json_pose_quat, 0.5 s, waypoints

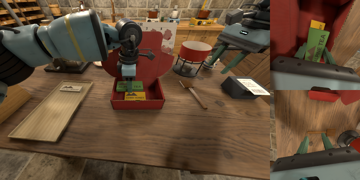R 518 -306 211, -1 14 -99, 94 35 4, 44. L 531 23 103, -1 1 -100, -100 -1 1, 54. Base. Head 0 46. Camera 225 0 389, 69 0 -72, 0 -100 0
{"right": {"position": [0.518, -0.306, 0.211], "rotation": [0.042, -0.569, -0.820, -0.055], "gripper": 0.044}, "left": {"position": [0.531, 0.023, 0.103], "rotation": [0.002, 0.711, -0.703, -0.008], "gripper": 0.054}, "base": [0.000, 0.000, 0.000], "head": [0.002, 0.805]}

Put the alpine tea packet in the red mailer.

{"right": {"rotation": [0.043, -0.565, -0.822, -0.055]}, "left": {"position": [0.535, -0.001, 0.038], "rotation": [0.002, 0.711, -0.704, -0.005], "gripper": 0.072}, "head": [0.004, 0.807]}
